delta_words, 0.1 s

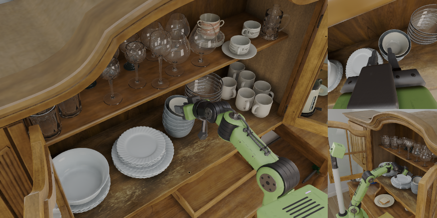R 76 814 854, -44 58 68, 86 8 50, 30. Camera 1032, 1 69 72, 100 -1 0

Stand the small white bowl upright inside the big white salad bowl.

R down 2 away 1 tipaway 1 ccw 1 tipright 2
